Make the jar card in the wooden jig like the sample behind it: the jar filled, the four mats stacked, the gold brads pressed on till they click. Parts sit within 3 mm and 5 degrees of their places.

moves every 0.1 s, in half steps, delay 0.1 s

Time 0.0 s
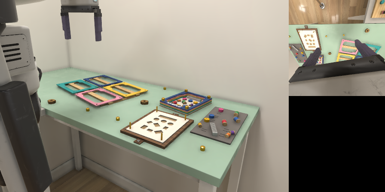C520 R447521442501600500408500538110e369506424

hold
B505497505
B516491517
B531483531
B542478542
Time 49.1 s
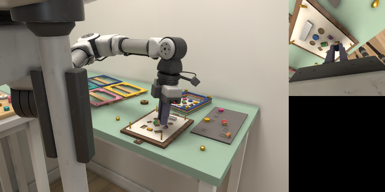C520 R512583414491600497530500405015e447531472

R491514498
hold
hold
hold
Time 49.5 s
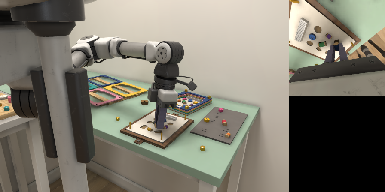C520 R510585413490599497527500404015e445533472

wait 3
R501510499
R500520497
R500520497
R500512500
R503506500
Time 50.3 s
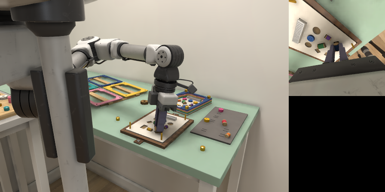C520 R510588413490599497527500404015e446534472

R504504501501500499500
R503504500503500494500
R500504500504500487500
R500506500504500484500
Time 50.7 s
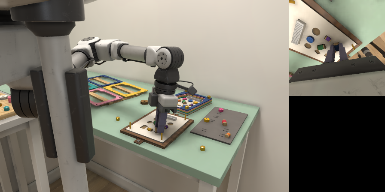C520 R510589413491600498527500404015e446534473

R499504501504500487500
R499502499502500491500
hold
hold
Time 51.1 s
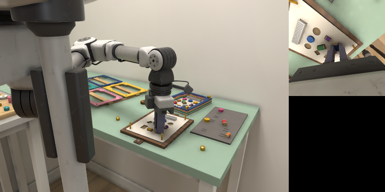C520 R510590413500600500527500404015e442535473

hold
R500500500500500500513
hold
hold
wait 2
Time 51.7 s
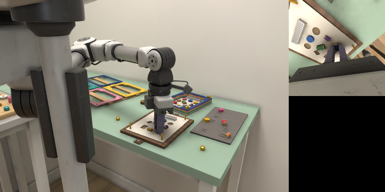C520 R510590413501600500527500404017e442535473

hold
R501492501
R503478503
R519466512500502500500
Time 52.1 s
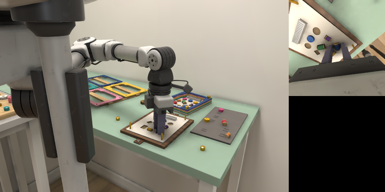C520 R510589413501600500527500404028e442535473

R548464525500504500500
R579472541499506501500
R607482552500508500500e567504489
R623492562500508500500
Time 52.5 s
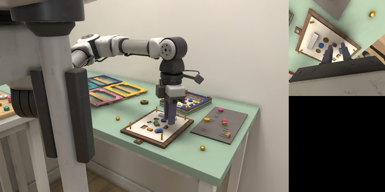C520 R519583418500600500524500403028e446532472

R629498564500508500500
R619502560500508500500
R597506548501508499500
R572508537
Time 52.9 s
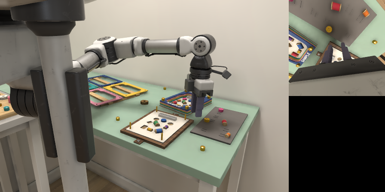C520 R545582431499600499518499402028e462533469

R549510523501504499500
R530510514
R513510507
hold
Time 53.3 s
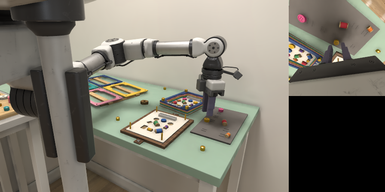C520 R555584435500600500516500401028e469535466

R500502500
hold
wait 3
R500510500
R501520499
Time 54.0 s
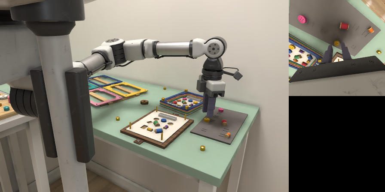C520 R555584435500600500516500401028e469535466

R503526500
R503524500
R500518500
R500512500
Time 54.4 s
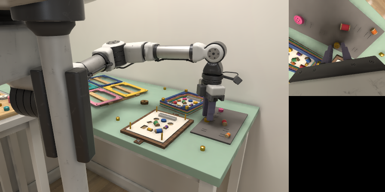C520 R555589435500600500516500401028e470537466

hold
hold
hold
R499500499500500500482
hold
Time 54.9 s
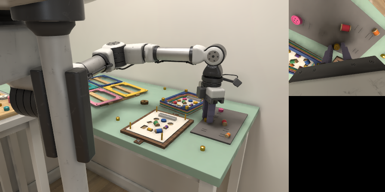C520 R555590435500600500516500401028e470538466

hold
hold
hold
hold
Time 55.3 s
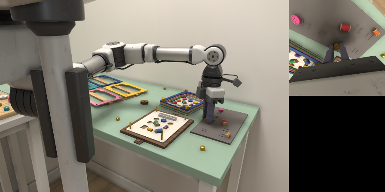C520 R555590435500600500516500401018e470538466

R500498500
R499488501
R496474502
R479462497503504500500
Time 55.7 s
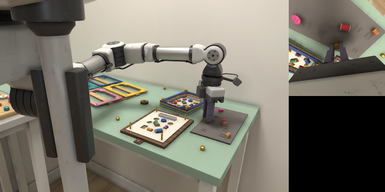C520 R555590435500600500516500401018e470537466

R459456489506508500500
R429464483510514501500
R409476478511518502500e440484518
R396492477514520502500e431488518
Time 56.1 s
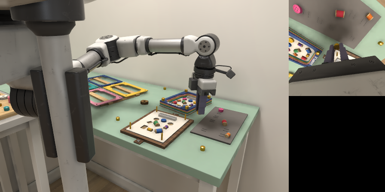C520 R545581433500600505509505401018e464532467

R397502476513520501500
R411510478510518501500
R431516483506514503500
R456520489503508503500
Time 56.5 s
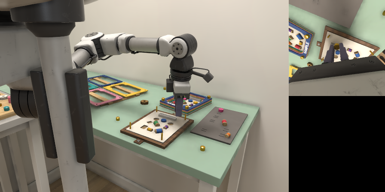C520 R527581429501599512497512401018e450530471

R476520494501504501500
R490516496500502500500
hold
R500504500
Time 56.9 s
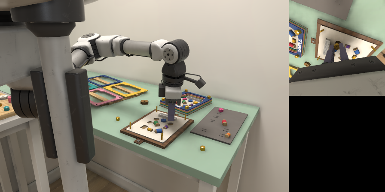C520 R521585427501599514493514401018e446531472

hold
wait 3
R501510499500498500500
R501520499
R501522499500498500500
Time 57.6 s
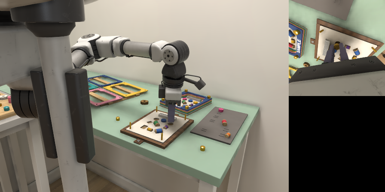C520 R521587427501599514494514401018e446532472

R500514500
R500506500
R500502497
R500502497492500500500
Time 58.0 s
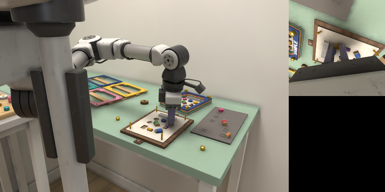C520 R521589427501599514494514401018e447533472

R500504500483500501500
R500506503480500501500
R500504503482500499500
R500502503489500500500
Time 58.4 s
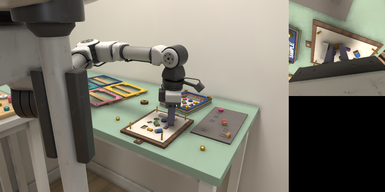C520 R521590427500600503494503400018e444536473

hold
R500502500
hold
hold
R500502500500500500510
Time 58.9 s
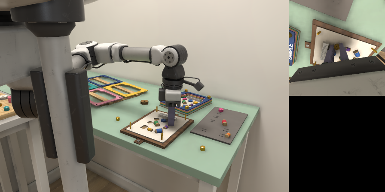C520 R521590427500600500494500400018e443538473

R500502500500500500508
hold
hold
hold
hold
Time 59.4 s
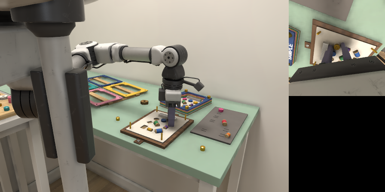C520 R521590427500600500494500400026e443538473

R500492500
R501478501
R517466511
R545464525500502500500
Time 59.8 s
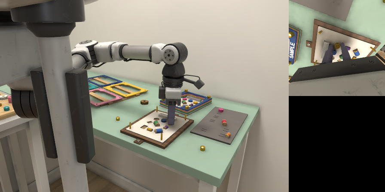C520 R522587428500600500494500400026e443537473

R575470542500504500500
R600482557500506500500
R614492565500506500500
R620498570
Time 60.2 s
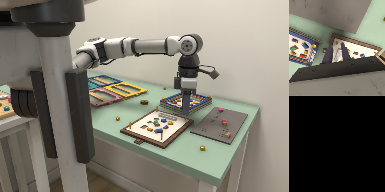C520 R537582437500600500491500400026e452535471

R620500570501504499500
R620502570501506499500
R610504563
R593506553501504499500
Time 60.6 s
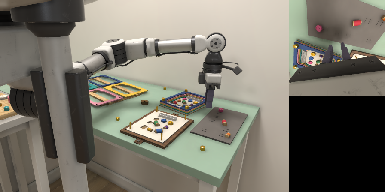C520 R561582450500600499488499401026e470535465

R567508540
R546510526501502499500
R528510517501502499500
R513508507
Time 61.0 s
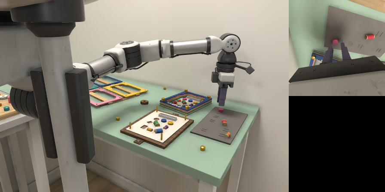C520 R574583457500600500486500401026e483536458

R503506503
hold
hold
hold
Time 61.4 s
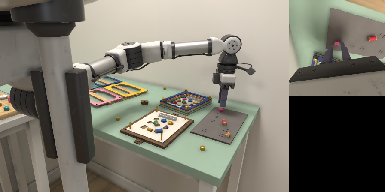C520 R575584458500600500486500401026e484537457

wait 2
R500510500
R500520500
R500526500
R500524500
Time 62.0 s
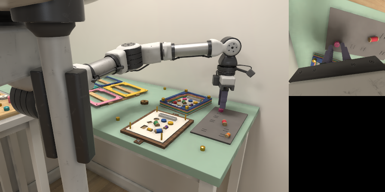C520 R575587458500600500486500401026e484537458

R500518500
R500512500
hold
hold
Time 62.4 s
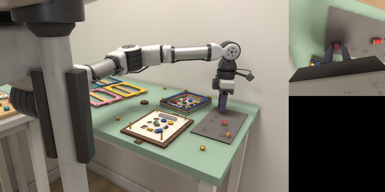C520 R575590458500600500486500401026e484539458

hold
R500500500500500500484
hold
hold
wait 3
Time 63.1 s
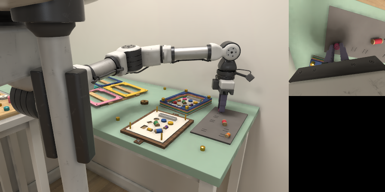C520 R575590458500600500486500401018e484539458

R500492500
R497478500
R483464495500498500500
R458456486500494500500
